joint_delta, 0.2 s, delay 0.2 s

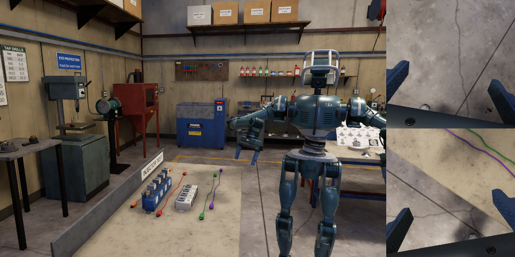R joints 56 56 -53 106 -127 96 -110, 507 -337 201, 31 -20 -93, -52 -85 0, 110. L joints 51 54 -47 107 -130 98 -110, 505 332 199, 32 20 -93, 54 -84 0, 110. Torso joints 496. Base. Camera 1788 -67 628, -90 -40 -20, -41 91 0

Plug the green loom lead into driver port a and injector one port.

R501499500499499501500500 L500500500498500499499500 B514511479
